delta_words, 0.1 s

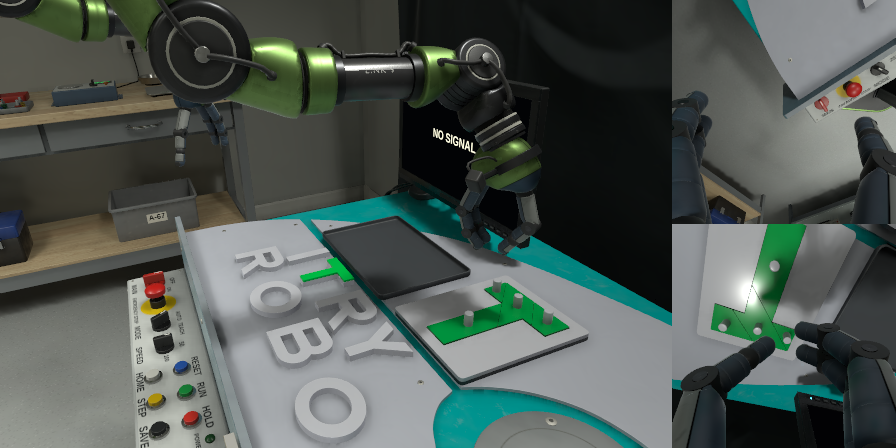R 212 335 640, -4 100 4, -75 -6 66, 17, tips 0 -17 144, 12 18 146, -12 18 146. L -292 278 999, 0 100 0, -32 0 -95, 126, tips 0 75 145, 12 -74 147, -12 -74 147. Camera 459, -2 42 91, 100 5 0

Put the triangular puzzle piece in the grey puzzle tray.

R right 14 up 2 away 22 tipnear 1 ccw 11 tipright 2 close 3t500504499i500496499m500496499 L right 0
